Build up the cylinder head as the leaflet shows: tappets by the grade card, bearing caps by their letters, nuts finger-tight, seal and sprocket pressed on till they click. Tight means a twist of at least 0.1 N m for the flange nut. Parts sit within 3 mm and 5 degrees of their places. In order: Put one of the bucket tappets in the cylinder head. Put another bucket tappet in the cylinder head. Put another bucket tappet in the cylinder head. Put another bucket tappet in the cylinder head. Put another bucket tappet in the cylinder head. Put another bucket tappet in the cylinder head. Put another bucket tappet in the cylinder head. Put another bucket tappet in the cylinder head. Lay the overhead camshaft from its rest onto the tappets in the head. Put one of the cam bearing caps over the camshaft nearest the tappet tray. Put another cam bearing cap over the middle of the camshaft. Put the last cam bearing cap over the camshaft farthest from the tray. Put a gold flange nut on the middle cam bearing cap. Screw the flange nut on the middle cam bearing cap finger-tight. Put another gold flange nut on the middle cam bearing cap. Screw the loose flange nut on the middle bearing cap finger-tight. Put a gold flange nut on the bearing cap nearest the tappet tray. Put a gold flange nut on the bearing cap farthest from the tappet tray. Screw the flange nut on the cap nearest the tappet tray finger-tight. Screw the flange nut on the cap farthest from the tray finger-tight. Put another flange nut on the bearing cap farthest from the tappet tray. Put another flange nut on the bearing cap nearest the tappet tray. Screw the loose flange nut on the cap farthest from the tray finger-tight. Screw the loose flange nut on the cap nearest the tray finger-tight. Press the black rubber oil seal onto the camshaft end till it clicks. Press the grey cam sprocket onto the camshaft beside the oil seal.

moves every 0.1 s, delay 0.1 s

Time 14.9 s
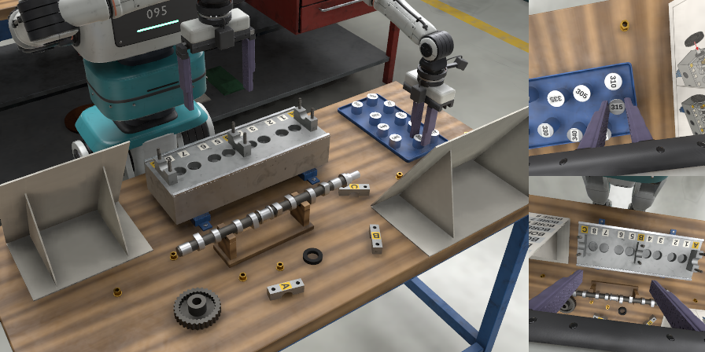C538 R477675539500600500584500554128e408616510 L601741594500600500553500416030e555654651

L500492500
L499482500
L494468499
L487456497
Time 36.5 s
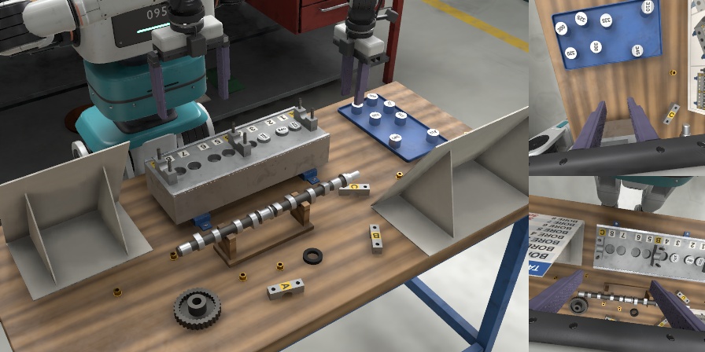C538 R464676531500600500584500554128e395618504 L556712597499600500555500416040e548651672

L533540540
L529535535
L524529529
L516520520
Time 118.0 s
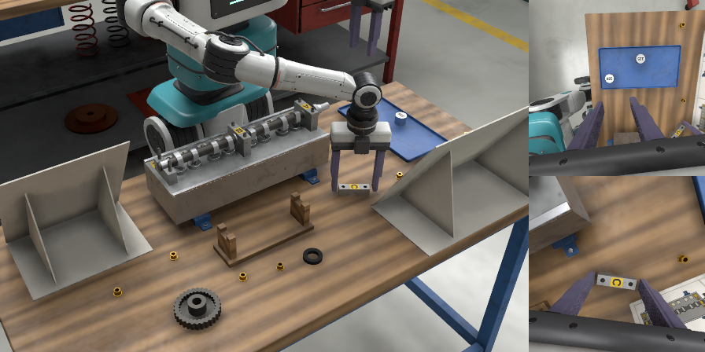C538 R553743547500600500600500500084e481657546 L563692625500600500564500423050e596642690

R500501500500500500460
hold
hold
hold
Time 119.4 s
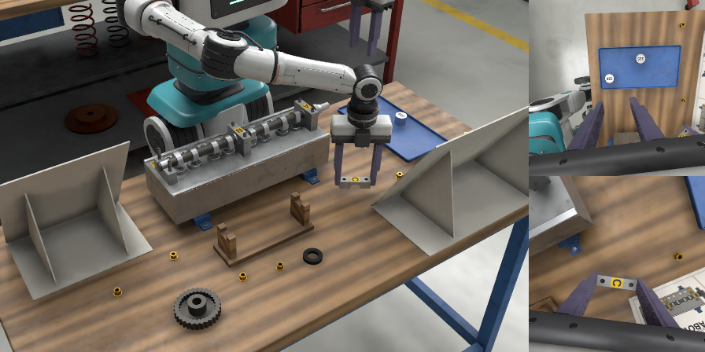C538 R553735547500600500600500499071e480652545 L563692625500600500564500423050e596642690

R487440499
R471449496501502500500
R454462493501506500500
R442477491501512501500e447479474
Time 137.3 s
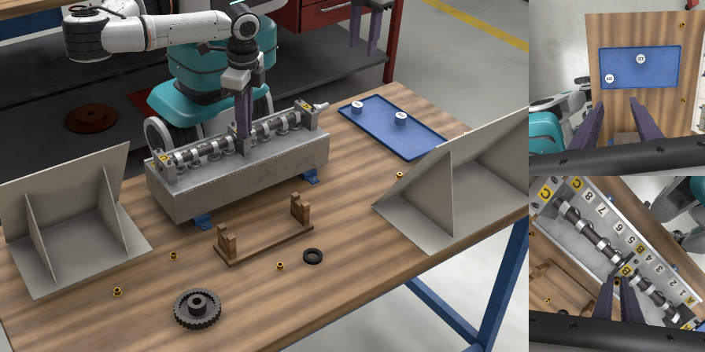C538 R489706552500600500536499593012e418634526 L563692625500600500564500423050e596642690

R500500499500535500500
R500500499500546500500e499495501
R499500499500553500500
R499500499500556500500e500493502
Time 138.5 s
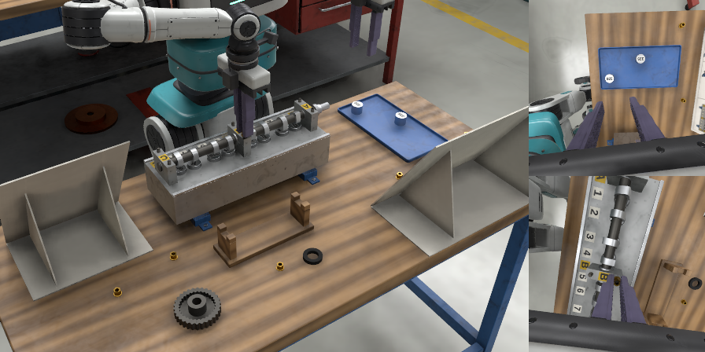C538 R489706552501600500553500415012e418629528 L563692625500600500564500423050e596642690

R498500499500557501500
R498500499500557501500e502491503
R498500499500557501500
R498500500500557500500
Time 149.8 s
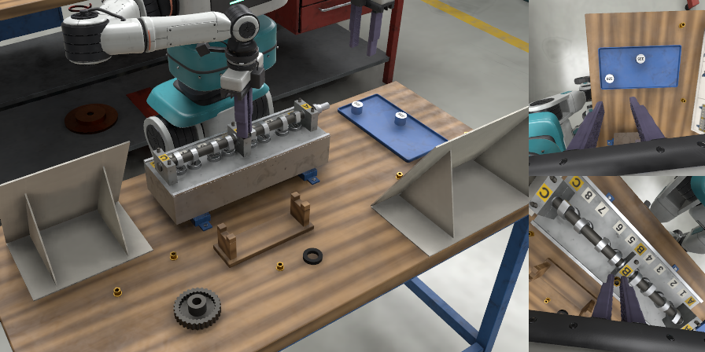C538 R489707552501600500536499593012e418635526 L563692625500600500564500423050e596642690

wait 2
R500500499500517501500
R500500499500535501500e501494501
R500500499500547500500
R500500499499553500500
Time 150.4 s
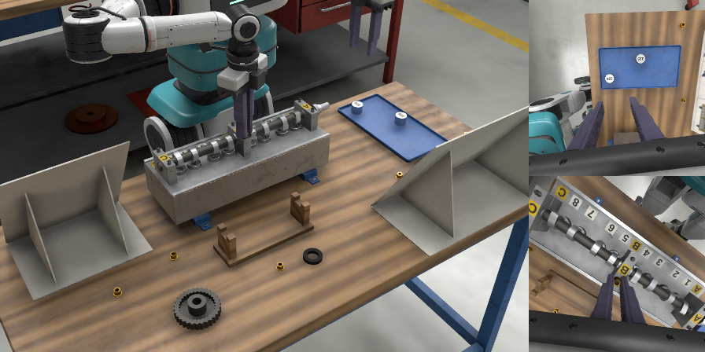C538 R489707553500600501558500582012e418634526 L563692625500600500564500423050e596642690

R500500499499556500500e500494501
R499500499500557500500
R499500498500557500500e499493502
R499500498500556500500
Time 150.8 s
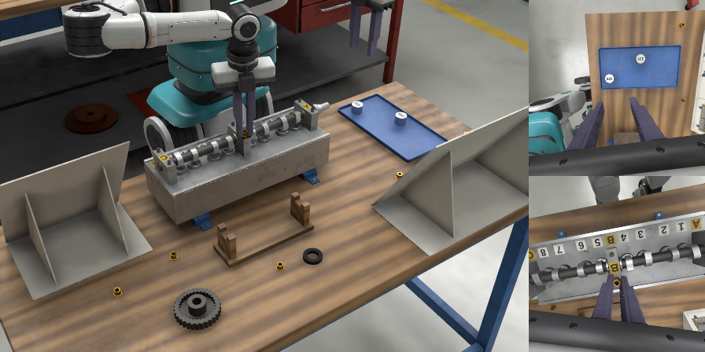C538 R489707553500600500599500514012e418632527 L563692625500600500564500423050e596642690

R499500498500556500500
R499500498500557500500e501492503
R498500499500557500500
R498500499500557500500
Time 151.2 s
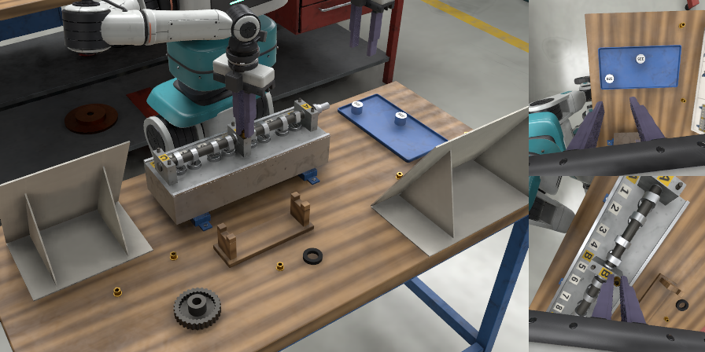C538 R489707553500600500577500436012e418629528 L563692625500600500564500423050e596642690

R498500499500557501500e501493502
R498500499500557501500
R498500499500557501500
R498500499500556501500e501491503
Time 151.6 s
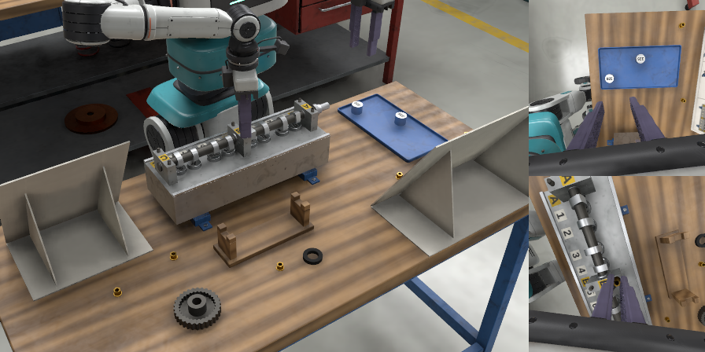C538 R489707552501600500503500400012e419627528 L563692625500600500564500423050e596642690

R498500500500556500500
R498500500500557500500
R498500500500557501500e501491503
R498500500501557501500
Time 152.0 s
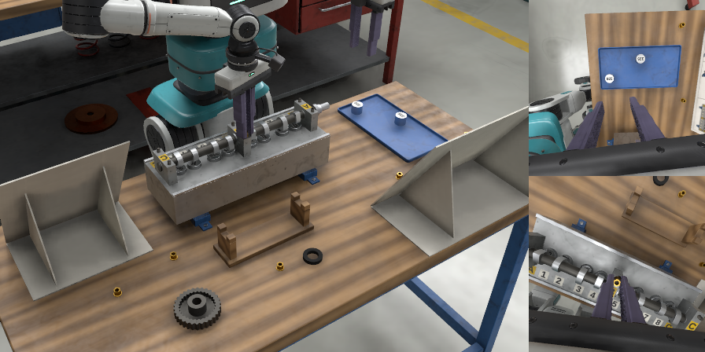C538 R489707552501600500427500431012e419624529 L563692625500600500564500423050e596642690

R498500500501557500500
R498500500500556500500e502489505
R499500500500556501500
R499500500500556501500
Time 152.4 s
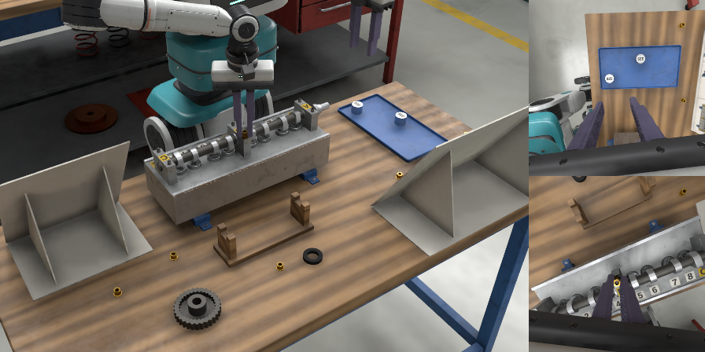C538 R489707552501600500400501508012e419620531 L563692625500600500564500423050e596642690

R499500500500550500500
R499500500500541500511e501491504
R499500500500524500500
hold
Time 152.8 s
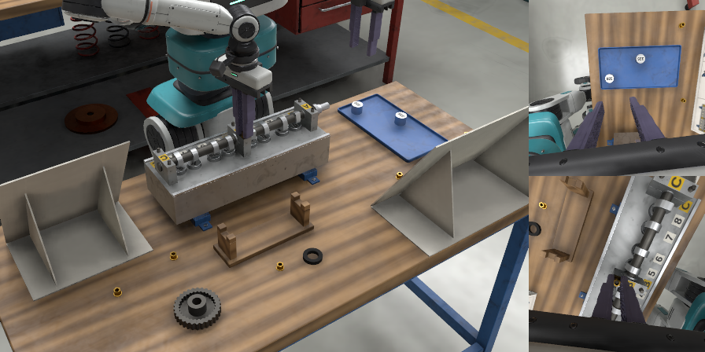C538 R489707552500600500432500573012e420616533 L563692625500600500564500423050e596642690

hold
R500500500500497500500
R501500500500483500500
R500500500500467500500
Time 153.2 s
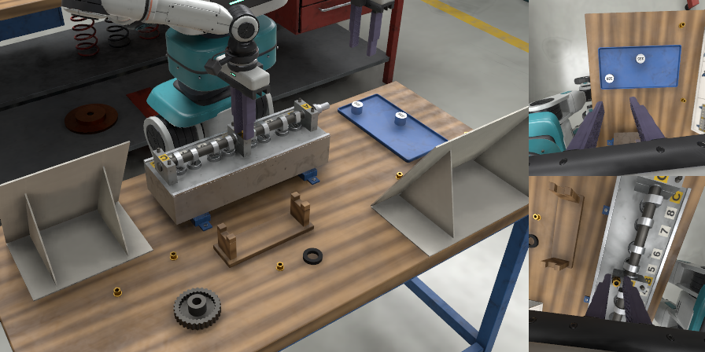C538 R488707552500600500436500577023e420616533 L563692625500600500564500423050e596642690

R500500500500455500500
R500501500500448500500e499508497
R500500500500445500500
R500500500500444500500
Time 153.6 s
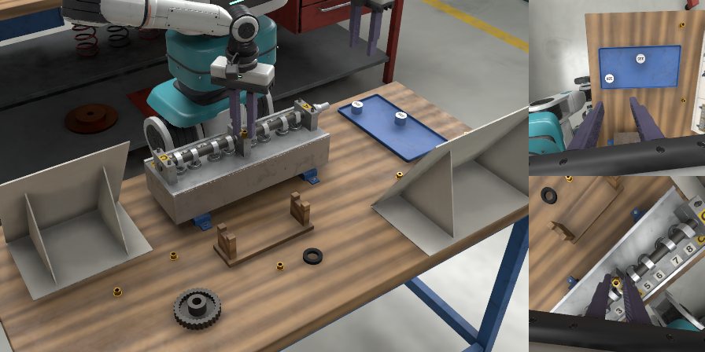C538 R489707552500600500403500525023e419619531 L562692625500600500564500423050e596642690

R500500500500444500500
R500500500500444500500e502506498
R500500500499444500500
R501500500499444500500
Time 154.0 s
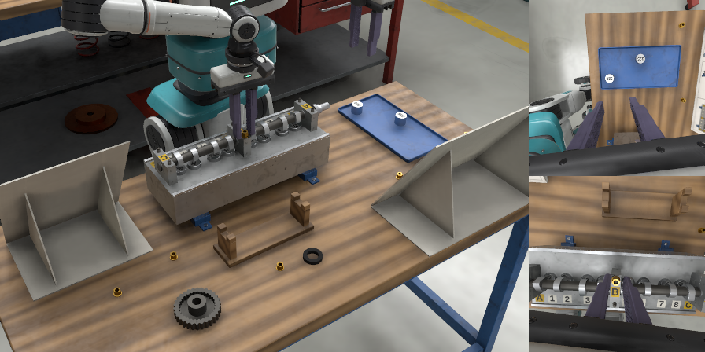C538 R488707552500600500417500444023e419623530 L563692625500600500564500423050e596642690

R500500500500444500500
R500500500500444500500e499506498
R500500500500444500500
R500500500500444500500
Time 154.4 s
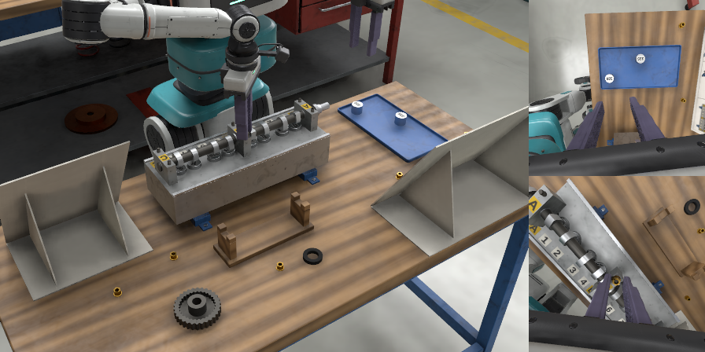C538 R489707552500600500486500401023e418626529 L563692625500600500564500423050e596642690

R500500500500445500500e500505499
R500500500500445501500
R500500501500444501500
R500500500500444500500e499507498
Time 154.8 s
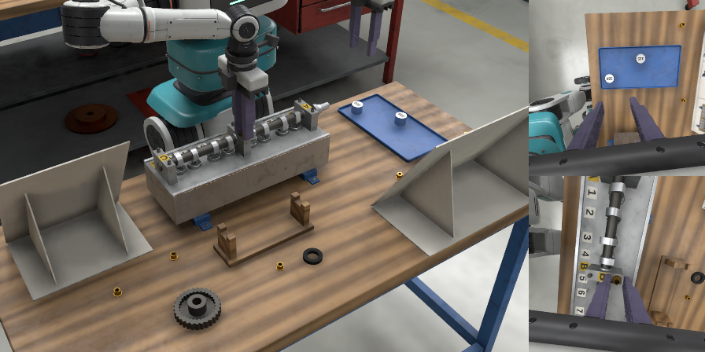C538 R489707552500600500564500424023e418629528 L562692625500600500564500423050e596642690

R500500500500444500500
R500500500500444500500e500504499
R500501500500444500500
R500500500500444500500
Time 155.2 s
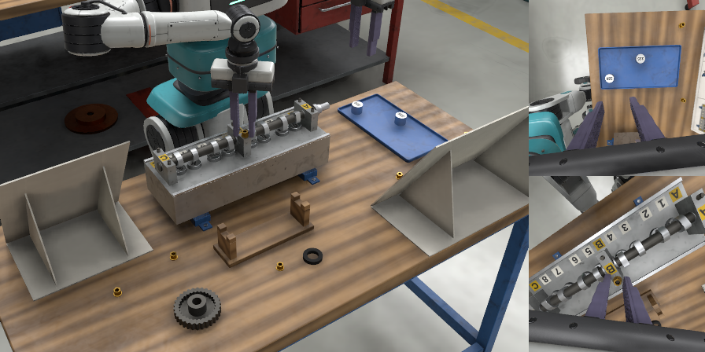C538 R489707552500600500600500498023e418631527 L563692625500600500564500423050e596642690

R500500500500444500500e501504499
R500500500500445500500
R500500500499451500500
R500500500499460500477
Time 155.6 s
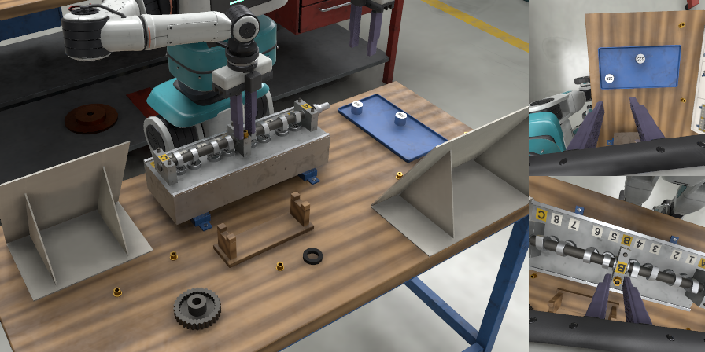C538 R489707552501600500569499573023e418634526 L563692625500600500564500423050e596642690

R500500500500476500500
hold
hold
hold
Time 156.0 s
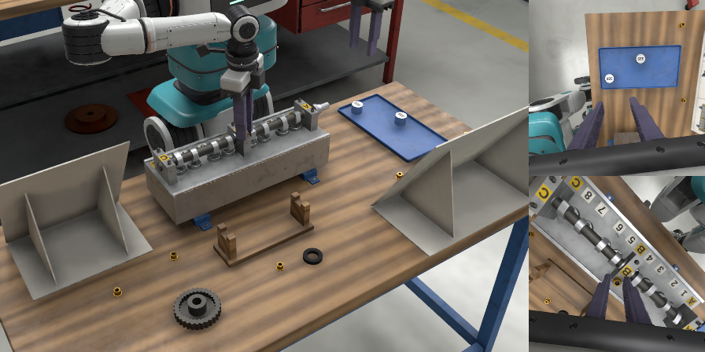C538 R489707552500600500536500593019e418635526 L563692625500600500564500423050e596642690

hold
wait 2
R500500499500516500500e502494502
R500500499500533500500
R500500499500544500500
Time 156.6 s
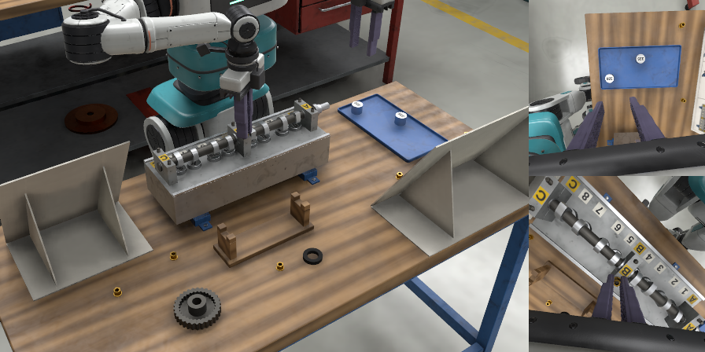C538 R489707552501600500545499589012e418634526 L563692625500600500564500423050e596642690

R500500499500550500500
R500500499500553500500e501493502
R499500499500553500500
R499500498500553500500
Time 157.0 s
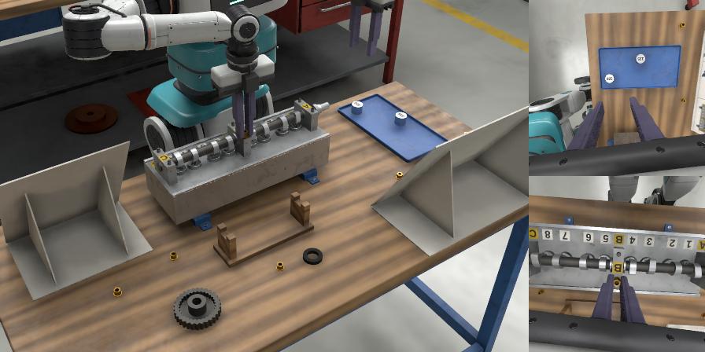C538 R489707553501600500592499539012e418632527 L563692625500600500564500423050e596642690

R499500498500554500500
R499500498500554500500e500493502
R499500498500554500500
R499500498500554500500
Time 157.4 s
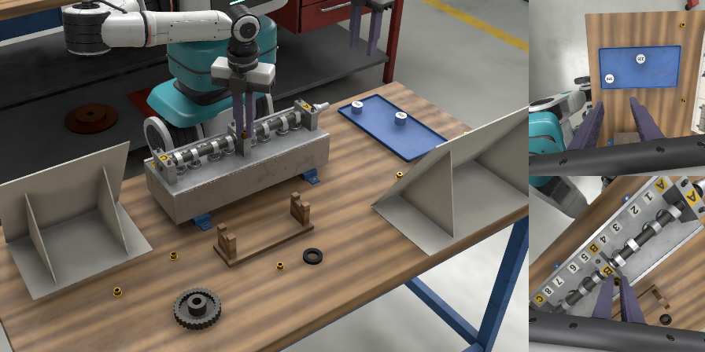C538 R489707553501600500592499461012e418630527 L563692625500600500564500423050e596642690

R498500499500553500500e500494502
R498500499500553501500
R498500499500554501500
R498500499500554500500e500492503
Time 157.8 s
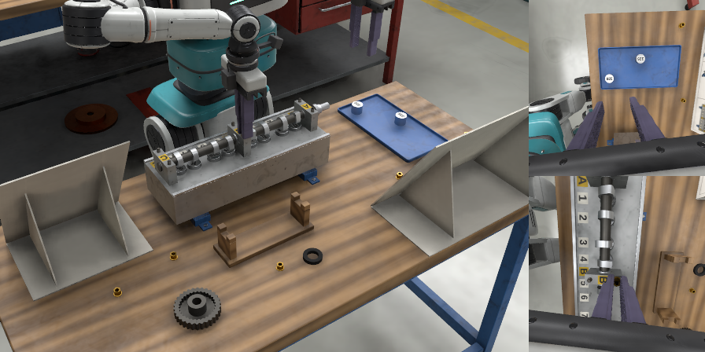C538 R489707552501600500537500407012e419628528 L563692625500600500564500423050e596642690

R498500499500553500500
R498500499500553501500
R498500500500553501500e502491503
R498500500500548500500
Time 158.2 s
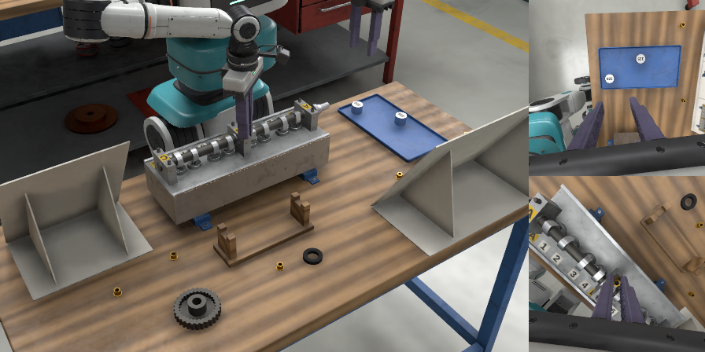C538 R489707552501600500460500409012e419625529 L563692625500600500564500423050e596642690

R498500500500542500500
R498500500500539500500
R498500500501537501500
R498500500501534501500e501493503
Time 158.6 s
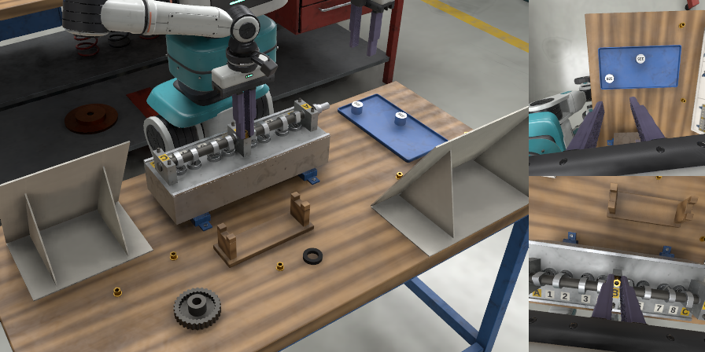C538 R489708552501600500412500452012e419623530 L563692625500600500564500423050e596642690

R498500500500531500500
R499500500500526500500
R499500500500520501500
R499500500500512501500
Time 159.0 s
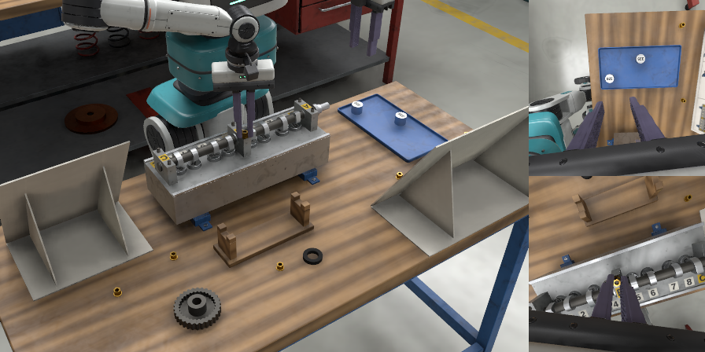C538 R489708552501600500400501494013e419621531 L563692625500600500564500423050e596642690

hold
hold
R499500500500501500513
hold
hold
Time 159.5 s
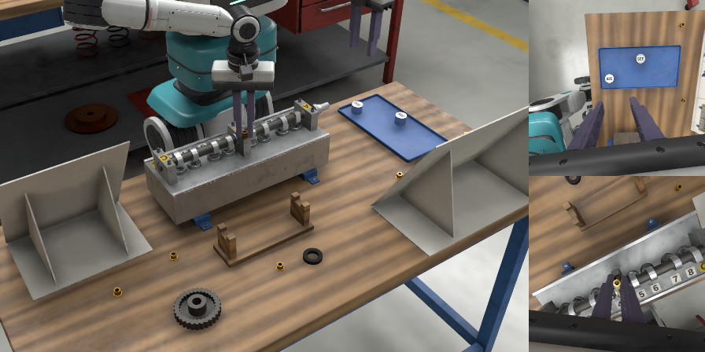C538 R489708552500600500400500504013e420620531 L563692625500600500564500423050e596642690

hold
hold
hold
R500499500
R500492500
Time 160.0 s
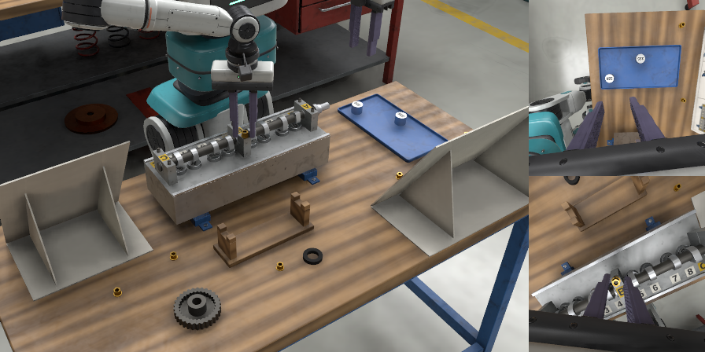C538 R489708552500600500400500505026e419620531 L562692625500600500564500423050e596642690

R498484496500499500500
R493477482500495500500
R487476466500489500500
R481485451500477500500
